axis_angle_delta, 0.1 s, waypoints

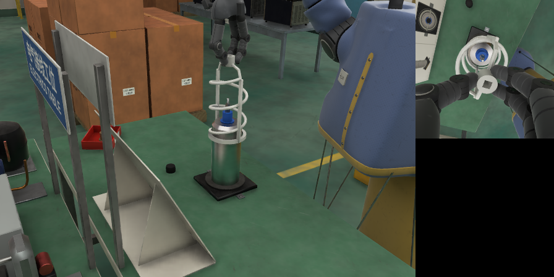R 548 2 425, -5 -3 -100, -78 -63 6, 16, tips 0 -20 175, 15 18 177, -15 20 177. Camera 807 1102 720, -16 -88 -44, -98 17 1

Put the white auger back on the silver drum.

position: 0.0 0.0 -9.2; rotation: 0.26 -0.89 0.38 1.4; gripper: 0.1; thumb: 0.0 2.5 -1.2; index: 0.0 -1.9 -0.8; middle: 0.0 -2.3 -0.9
